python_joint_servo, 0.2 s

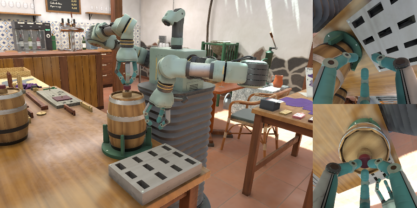R joints 111 4 -80 95 -110 122 112, 392 65 326, 0 0 -100, -50 86 0, 15, tips 0 -16 146, 13 8 146, -13 8 145. L joints 106 67 -100 123 -102 95 116, 392 273 196, 0 -25 -97, 0 97 -25, 34, tips 0 25 147, 21 -12 147, -21 -12 147. Torso joints 371. Base. Camera 970 926 545, -63 -72 -30, -76 65 3
right.servo_j([1.937, 0.070, -1.402, 1.661, -1.921, 2.127, 1.963])
right.gripper.move(0.015)
right.move_thumb(0.000, -0.016, 0.146)
right.move_index(0.013, 0.008, 0.146)
right.move_middle(-0.013, 0.008, 0.145)
left.servo_j([1.855, 1.168, -1.744, 2.141, -1.783, 1.652, 2.020])
left.gripper.move(0.034)
left.move_thumb(0.000, 0.025, 0.147)
left.move_index(0.021, -0.012, 0.147)
left.move_middle(-0.021, -0.012, 0.147)
torso.move(0.371)
base.move(0.000, 0.000, 0.000)

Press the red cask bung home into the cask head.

right.gripper.move(0.000)
right.move_thumb(0.000, 0.001, 0.138)
right.move_index(-0.007, -0.004, 0.134)
right.move_middle(0.007, -0.004, 0.134)
left.move_index(0.021, -0.013, 0.146)
left.move_middle(-0.022, -0.013, 0.147)
